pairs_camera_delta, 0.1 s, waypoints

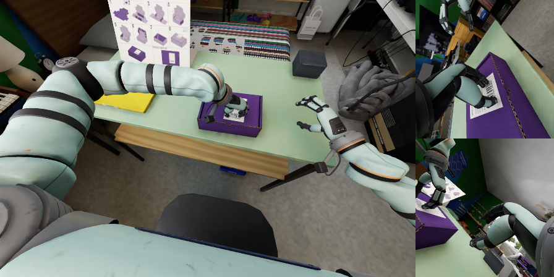R 284 -75 422, -24 -33 91, -23 -89 -39, 50, tips 13 8 105, 18 71 106, 3 71 105. L 98 -88 514, 3 27 96, -100 9 1, 33, tips 13 -16 105, 17 -62 105, 4 -62 106. Base. Head 10 52. Camera 502, -3 -47 -88

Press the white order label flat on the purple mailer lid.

R: position x=+0 y=+0 z=+1 grip=+1 thumb thumb_x=+0 thumb_y=+0 thumb_z=+0 index index_x=+0 index_y=+0 index_z=+0 middle middle_x=+0 middle_y=+0 middle_z=+0 | L: position x=-1 y=+3 z=+5 rotation rx=-0.1 ry=-0.3 rz=+0.3 grip=+1 thumb thumb_x=+0 thumb_y=+0 thumb_z=+0 index index_x=+1 index_y=+0 index_z=+0 middle middle_x=+0 middle_y=+0 middle_z=-1 | base forward=+0 left=+0 turn_left=+0.0 | head pan=-0.3 tilt=-0.3
